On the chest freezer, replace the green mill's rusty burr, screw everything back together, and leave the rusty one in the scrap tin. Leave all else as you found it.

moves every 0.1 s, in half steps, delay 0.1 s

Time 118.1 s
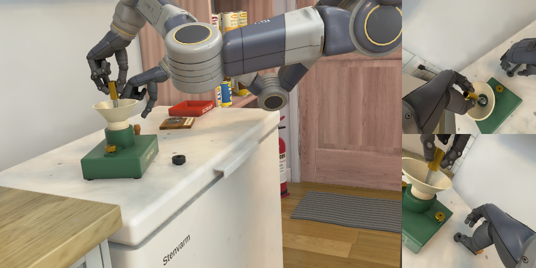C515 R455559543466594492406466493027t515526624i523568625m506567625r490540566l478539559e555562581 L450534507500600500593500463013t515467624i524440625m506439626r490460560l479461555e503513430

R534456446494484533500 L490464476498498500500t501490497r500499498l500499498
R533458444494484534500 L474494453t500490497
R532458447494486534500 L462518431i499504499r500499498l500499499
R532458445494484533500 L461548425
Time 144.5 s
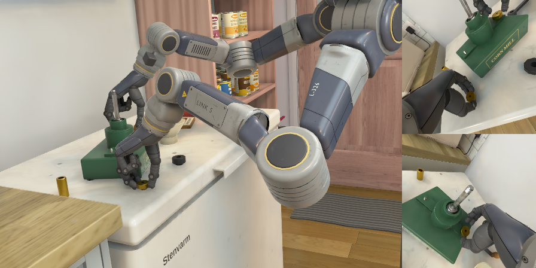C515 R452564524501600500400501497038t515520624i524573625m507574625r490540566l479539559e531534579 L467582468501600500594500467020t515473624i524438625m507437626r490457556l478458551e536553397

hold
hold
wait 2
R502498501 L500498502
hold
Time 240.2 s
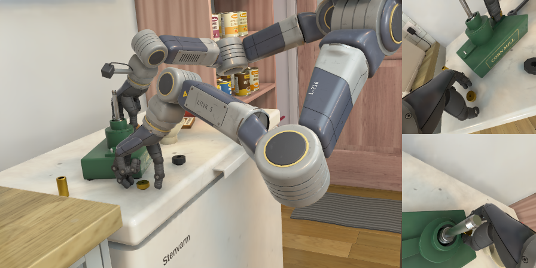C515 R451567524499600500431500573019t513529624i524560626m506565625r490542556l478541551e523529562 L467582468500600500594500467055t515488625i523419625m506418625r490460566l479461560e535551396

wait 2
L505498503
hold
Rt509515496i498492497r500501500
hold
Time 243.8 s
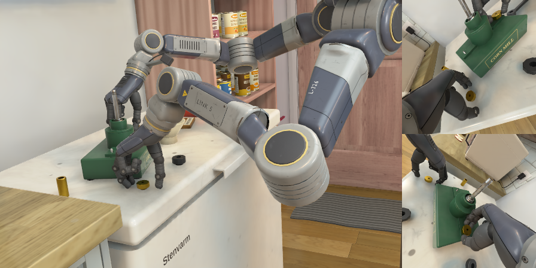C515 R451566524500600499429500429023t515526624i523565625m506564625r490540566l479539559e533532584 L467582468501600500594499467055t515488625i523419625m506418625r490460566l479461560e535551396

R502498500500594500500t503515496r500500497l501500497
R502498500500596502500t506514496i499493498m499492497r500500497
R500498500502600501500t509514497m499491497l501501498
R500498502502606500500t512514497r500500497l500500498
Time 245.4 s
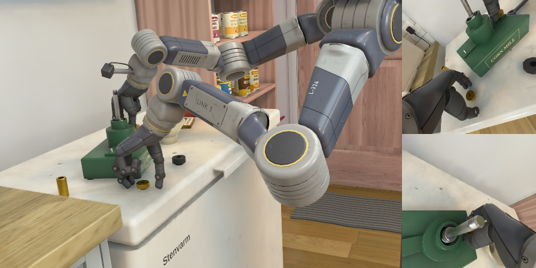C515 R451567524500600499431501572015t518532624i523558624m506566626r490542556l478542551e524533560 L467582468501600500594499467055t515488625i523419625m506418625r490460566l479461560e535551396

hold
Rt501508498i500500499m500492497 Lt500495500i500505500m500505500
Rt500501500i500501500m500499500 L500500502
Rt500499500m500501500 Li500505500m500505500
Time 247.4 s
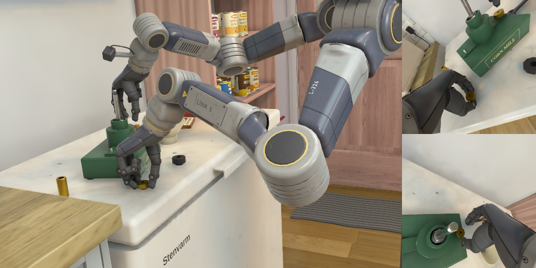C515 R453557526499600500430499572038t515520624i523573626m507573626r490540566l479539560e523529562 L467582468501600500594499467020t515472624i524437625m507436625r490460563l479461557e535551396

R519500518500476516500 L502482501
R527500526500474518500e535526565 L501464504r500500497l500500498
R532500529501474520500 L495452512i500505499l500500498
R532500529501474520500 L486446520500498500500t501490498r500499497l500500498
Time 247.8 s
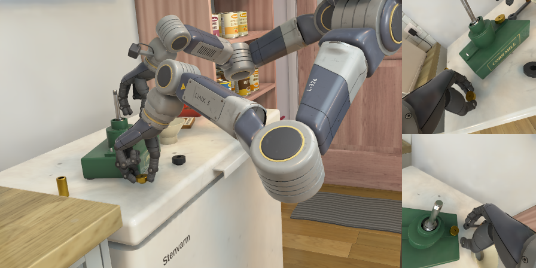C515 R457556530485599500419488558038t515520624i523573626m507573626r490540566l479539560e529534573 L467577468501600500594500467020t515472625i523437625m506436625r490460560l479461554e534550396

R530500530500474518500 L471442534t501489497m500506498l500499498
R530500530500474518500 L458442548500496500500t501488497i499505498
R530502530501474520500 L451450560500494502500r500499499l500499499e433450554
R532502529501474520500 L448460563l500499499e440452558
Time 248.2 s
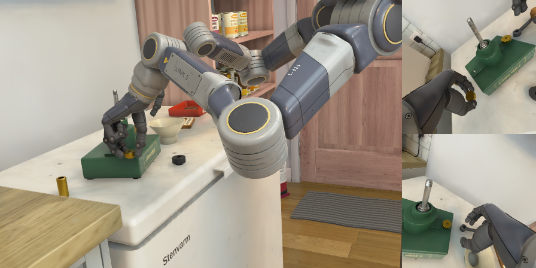C515 R463557536471596496412475540038t515520624i523573626m507573626r490540566l479539560e541542587 L459565477501600500595499469020t515471625i524438625m506436625r490459557l479460552e522542403

R532500529500474518500 L452470555500496502500r499499499
R530500528500474518500 L462482545500496500500
R530500528501474520500e590524539 L475502531
R530500528501474520500 L484518518500498502500r500498499
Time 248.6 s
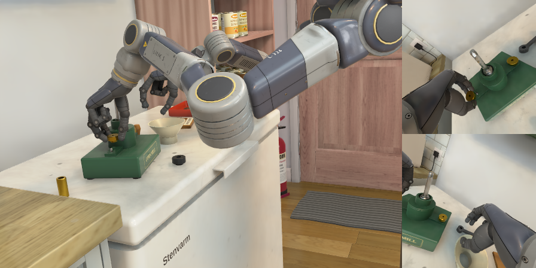C515 R468557542460591490410463525038t515520624i523573626m507573626r490540566l479539560e559549597 L450560487501600500596499472020t515471625i524438625m506436625r490458556l478459551e512534414

R530500528500472518500 L494516508
R529500526499472519500
R527502524499474521500
R524502523501474520500
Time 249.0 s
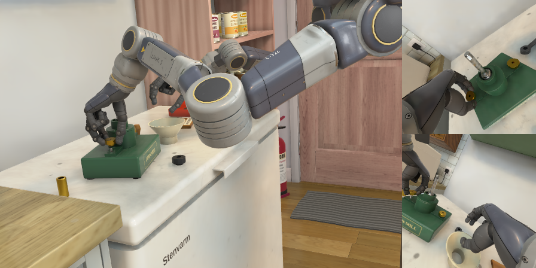C515 R474557548448583480415448504038t515520624i523573626m507573626r490540566l479539560e580552604 L448563490500600500596500473020t515471625i524438625m506436625r490457556l478459551e511534417

R522502521501474520500
R520502522501474520500
R526504529499472521500
R533504535499470521500
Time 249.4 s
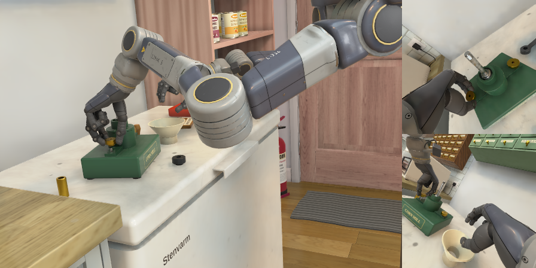C515 R479557553441575470425435487038t515520624i523573626m507573626r490540566l479539560e595544610 L448563490500600500596500473020t515471625i524438625m506436625r490457556l478459551e511534417

R536504538500472523500
R533506535501474522500
R531508532501472520500
R529508526500472518500
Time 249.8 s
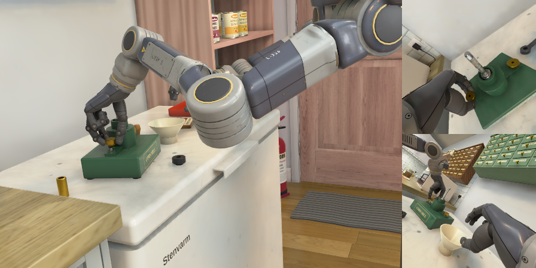C515 R486559561437565458441424473038t515520624i523573626m507573626r490540566l479539560e600521618 L448563490500600500596500473020t515471625i524438625m506436625r490457556l478459551e511534417

R523506519500474516500
R515506511500478515500
R505516503500488508500
R497522495
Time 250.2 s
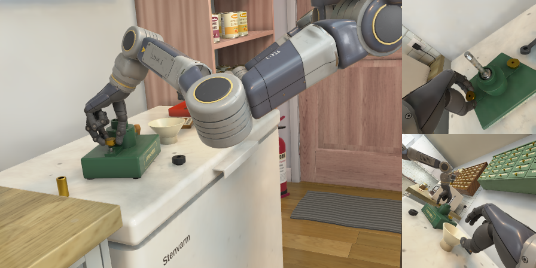C515 R490561565438558447455418463038t515520624i523573626m507573626r490540566l479539560e597515619 L448563490500600500596500473020t515471625i524438625m506436625r490457556l478459551e511534417

R496514493
hold
R501498498500500502500
hold
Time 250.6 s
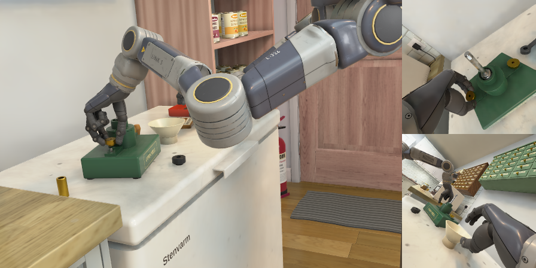C515 R489564564438557447456418463038t515520624i523573626m507573626r490540566l479539560e595518619 L448563490500600500596500473020t515471625i524438625m506436625r490457556l478459551e511534417

R502498500500500500500
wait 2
L501500496
hold
L501498496
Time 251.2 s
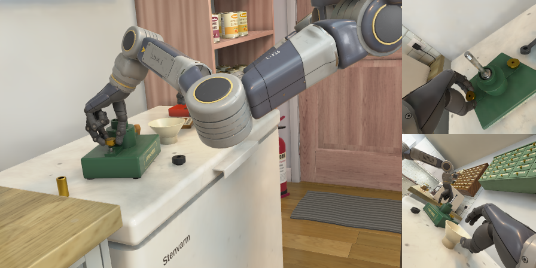C515 R489564565438557447456418463038t515520624i523573626m507573626r490540566l479539560e595518619 L448563490500600500596500473020t515471625i524438625m506436625r490457556l478459551e511534417

hold
hold
hold
L502500500500502500500
L502504500
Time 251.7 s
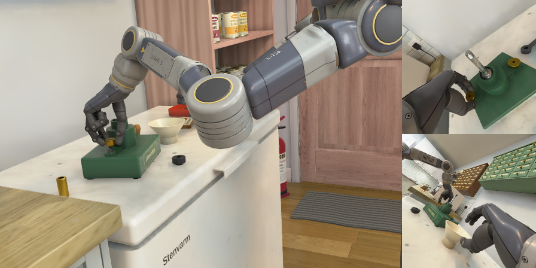C515 R489563565438557447456418463038t515520624i523573626m507573626r490540566l479539560e595518619 L448563490500600500596500473020t515471625i524438625m506436625r490457556l478459551e511534417

L502508500500502500500
L502508500
L501506498
L501506498
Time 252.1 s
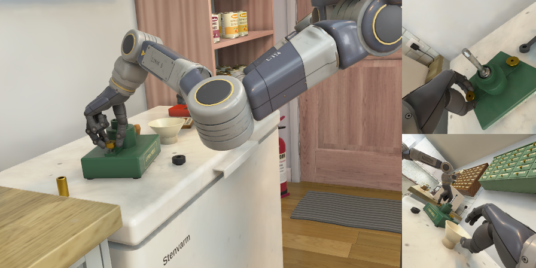C515 R489563565438557447456418463038t515520624i523573626m507573626r490540566l479539560e595518619 L448564490500600500596500471020t515471625i524438625m506436625r490457556l478459551e511535417

L501506498
hold
L504500499t500489497i499506499m500507498
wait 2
Lt500494499i499503499m500504499
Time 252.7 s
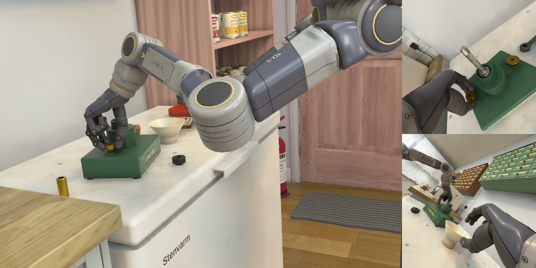C515 R489563565438557447456418463038t515520624i523573626m507573626r490540566l479539560e595518619 L447565490500600500596500471021t515472625i524437625m506435626r490457556l478459551e512536417

Lt501500500i500500499m500500499
Lt500502500i500498500m500499500
Lt500503500i500497500m500497500
Lt500504500i500496500m500496500
Lt500507500i500492500m500492500r500501502l500501502
Lm500494500r500504503l501503503
Li500495500r500501505l500502505
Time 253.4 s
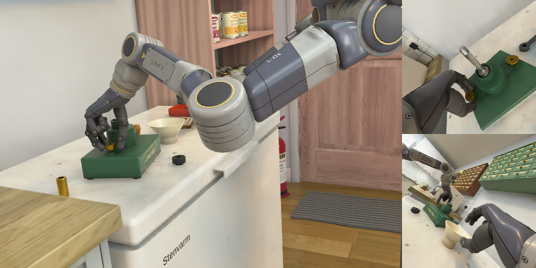C515 R489563565438557447456418463038t515520624i523573626m507573626r490540566l479539560e595518619 L448566490500600500596500471030t515476625i524432625m506430625r490457556l478459551e512536417

Lr500501503
Lr500499505l500500502
Ll501500502
Lr500499503
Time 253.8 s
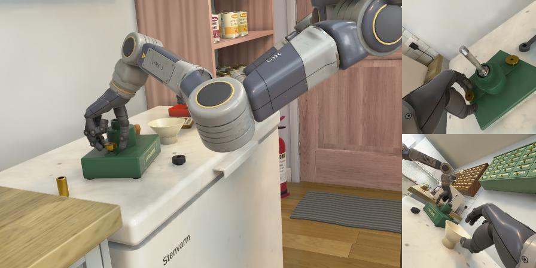C515 R489563565438557447456418463038t515520624i523573626m507573626r490540566l479539560e595518619 L448566490500600500596500471038t515480625i524427625m506426626r490459561l478461556e512536417

L501498496r500500502l501500502
L503498495l500500502
L492498492
L471498483r500501501
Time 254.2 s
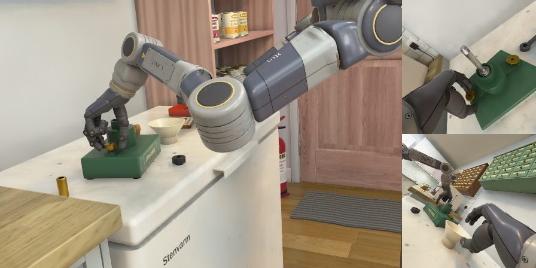C515 R489563565438557447456418463038t515520624i523573626m507573626r490540566l479539560e595518619 L448566490500600500596500471038t515480625i524427625m506426626r490459565l479461558e512536417

L457496484e491484506
L456496497e487480516
L465498515
L480498534t501495499
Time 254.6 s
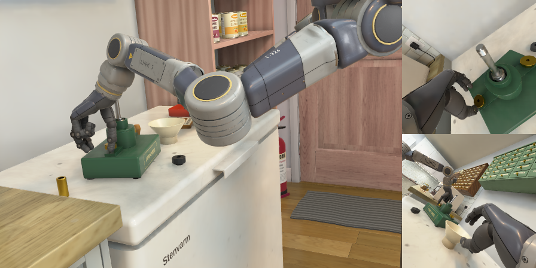C515 R489563564438557447456418463038t515520624i523573626m507573626r490540566l479539560e595518619 L440565487500600500596499471042t514484625i524427625m506426626r490460566l478461559e510533418

L501498543t503495500
L523500542t506496500
R504498499 L540500527t507501501
L549502504t505505501
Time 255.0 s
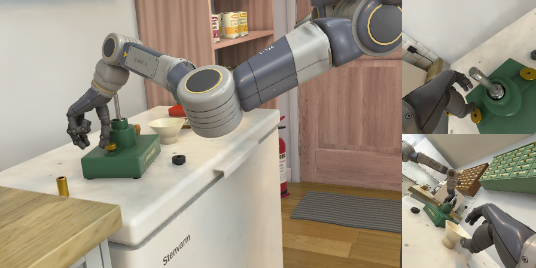C515 R489564564438557447456418463038t515520624i523573626m507573626r490540566l479539560e595518619 L437565494500600500596500471033t511475624i524427625m506426626r490460566l478461559e508532424

L540502480t503506501
L524500463t499503500e514508464
L504500460
L483500463t497501500
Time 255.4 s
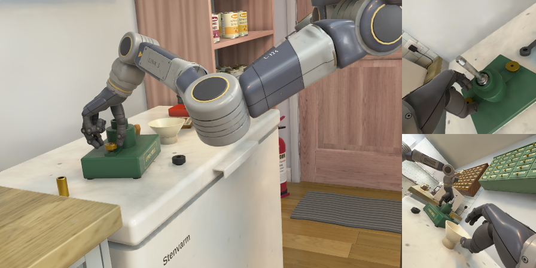C515 R489563565437557447456418463038t515520624i523573626m507573626r490540566l479539560e595518619 L445565494500600500596500471037t518479625i524427625m506426626r490460566l478461559e510535419

L469498475
L461498493t497497500
L465498517t498496499
L478498534t500494499
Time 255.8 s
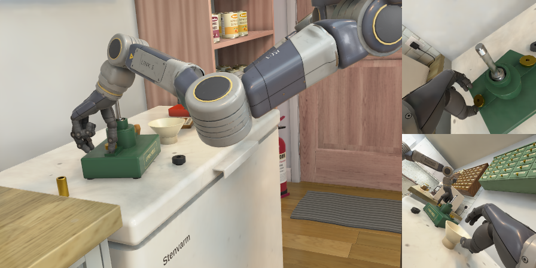C515 R489563564438557447456418463038t515520624i523573626m507573626r490540566l479539560e595518619 L440566487500600500596500471042t514484625i524427625m506426626r490460566l478461559e510534418

L498498542t503494499
L523498542t506496500
L540500527t506501501e500502502
L547502505t505505502
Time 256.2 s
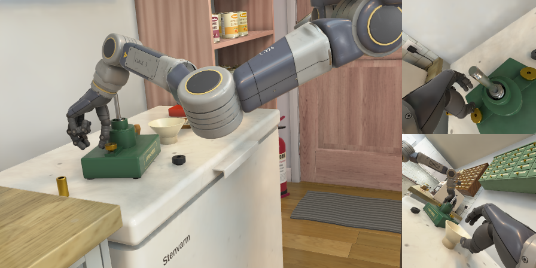C515 R489564564438557447456418463038t515520624i523573626m507573626r490540566l479539560e595518619 L438565495500600500596500471032t512473623i524427625m506426626r490460566l478461559e508532424

L540502480t503507501
L526500463t501507501
L504498460t499504500
L483500463
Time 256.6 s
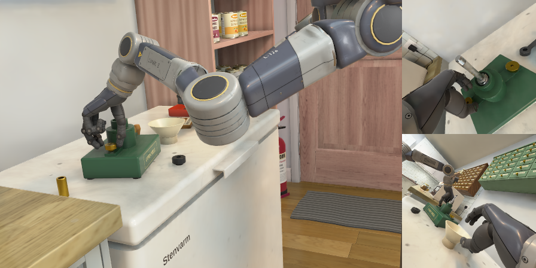C515 R489563565438557447456418463038t515520624i523573626m507573626r490540566l479539560e595518619 L445565493500600500596500471038t518479624i524427625m506426626r490460566l478461559e510535419

L469500477t497500500
L461498493t497497500
L465498517t498495500
L478500534t500493500
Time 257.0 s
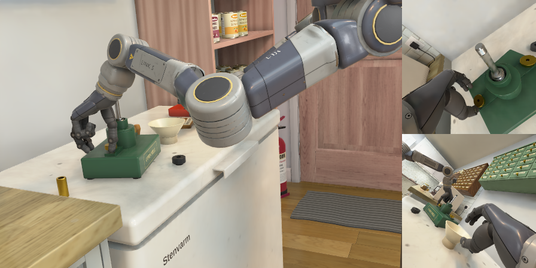C515 R489563564438557447456418463038t515520624i523573626m507573626r490540566l479539560e595518619 L440566487500600500596500471043t514485625i524427625m506426626r490460566l478461559e510534418

L500498541e489490530
L523498542t506496500e494494518
L540500527t507501500
L549502504t506505500
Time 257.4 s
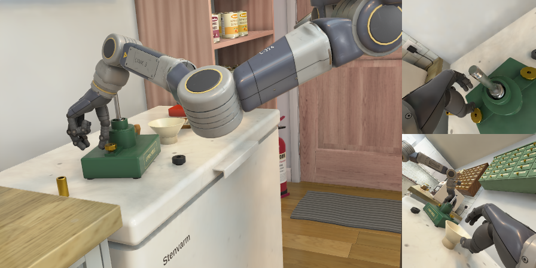C515 R489564564438557447456418463038t515520624i523573626m507573626r490540566l479539560e595518619 L438565495500600500596500471032t511473624i524427625m506426626r490460566l478461559e508532424

L541502482t503507501
L524500463t500506501
L504500460t498503501
L484500463t496502500
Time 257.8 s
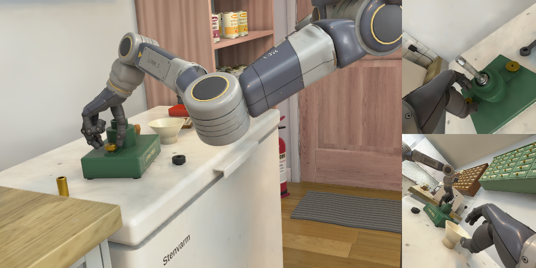C515 R489563565438557447456418463038t515520624i523573626m507573626r490540566l479539560e595518619 L445566493500600500596500471037t519479624i524427625m506426626r490460566l478461559e510535419

L469498477
L459498494t496498499
L465498517t498496499e484482527
L480498534t500494499e484482533
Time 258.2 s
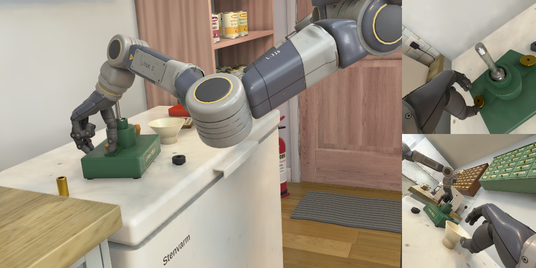C515 R489563564438557447456418463038t515520624i523573626m507573626r490540566l479539560e595518619 L439566487500600500596500471043t514484625i524427625m506426626r490460566l478461559e510534419

L500498541t503494500e489490530
L523500542t506496500
L540500527t507501501
L549502504t506505501
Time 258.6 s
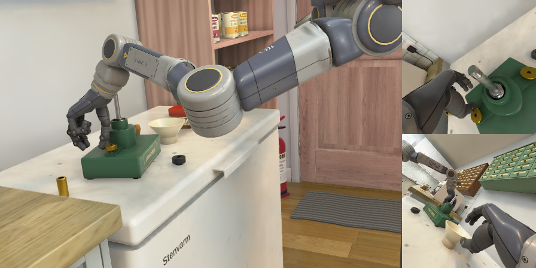C515 R489564564438557447456418463038t515520624i523573626m507573626r490540566l479539560e595518619 L438566495500600500596500471032t511473623i524427625m506426626r490460566l478461559e508532424

L545502481t503507501
L535500460t500506501
L524498463t498503501
L510500481t498501500
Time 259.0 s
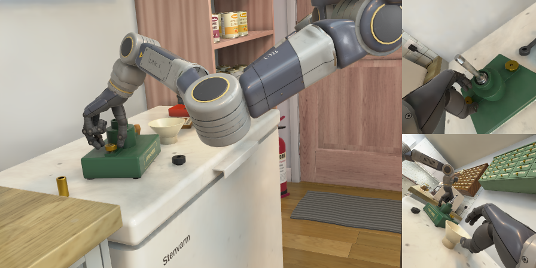C515 R489563565438557447456418463038t515520624i523573626m507573626r490540566l479539560e595518619 L446566492500600500596500471038t517479624i524427625m506426626r490460566l478461559e511535419

L503500495500502500500
L502498500t499499500
hold
hold
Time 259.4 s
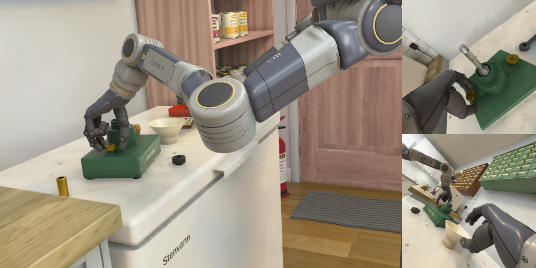C515 R489564565438557447456418463038t515520624i523573626m507573626r490540566l479539560e595518619 L448566490500600500596500471039t515480624i524427625m506426626r490460566l478461559e512536416

L480498486
L460500479e492486502
L454500489e488482511
L458498504
